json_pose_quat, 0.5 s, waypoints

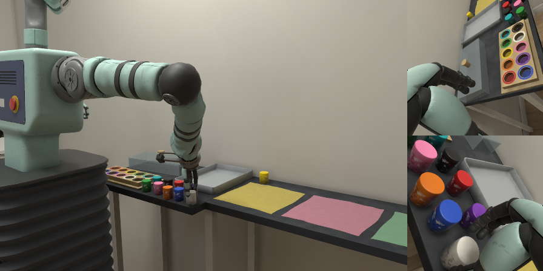R 314 -327 44, -1 0 -100, 86 51 0, 48, tips 13 9 104, 18 69 105, 4 70 105. L 301 311 233, 0 0 -100, -58 82 0, 81, tips 13 10 103, 18 -89 104, 3 -90 105. Base. Camera -512 -1113 429, 74 65 -18, 66 -75 -2
{"right": {"position": [0.314, -0.327, 0.044], "rotation": [0.004, -0.497, -0.868, 0.000], "gripper": 0.048, "thumb": [0.013, 0.009, 0.104], "index": [0.018, 0.069, 0.105], "middle": [0.004, 0.070, 0.105]}, "left": {"position": [0.301, 0.311, 0.233], "rotation": [0.002, -0.304, 0.953, 0.000], "gripper": 0.081, "thumb": [0.013, 0.010, 0.103], "index": [0.018, -0.089, 0.104], "middle": [0.003, -0.090, 0.105]}, "base": [0.000, 0.000, 0.000]}

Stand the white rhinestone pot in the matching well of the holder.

{"right": {"position": [0.314, -0.327, 0.033], "rotation": [0.003, -0.497, -0.868, 0.001], "gripper": 0.041, "thumb": [0.013, 0.014, 0.104], "index": [0.018, 0.065, 0.105], "middle": [0.004, 0.066, 0.105]}, "left": {"position": [0.301, 0.312, 0.233]}}
